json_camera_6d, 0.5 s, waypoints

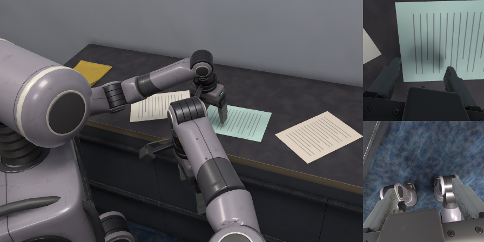R 29 151 879, 9 77 63, 34 57 -75, 94. L 96 -22 1279, 18 66 73, 82 31 -49, 76. Camera 1372, -9 -77 -63
{"right": {"position": [0.029, 0.151, 0.879], "rotation": [0.935, -0.282, 0.217, 0.345, 0.569, -0.747], "gripper": 0.094}, "left": {"position": [0.096, -0.022, 1.279], "rotation": [0.544, -0.684, 0.486, 0.818, 0.305, -0.487], "gripper": 0.076}}

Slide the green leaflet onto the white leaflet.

{"right": {"position": [0.029, 0.151, 0.879], "rotation": [0.935, -0.282, 0.217, 0.345, 0.569, -0.746], "gripper": 0.094}, "left": {"position": [0.111, -0.030, 1.274], "rotation": [0.800, -0.535, 0.271, 0.557, 0.494, -0.668], "gripper": 0.090}}
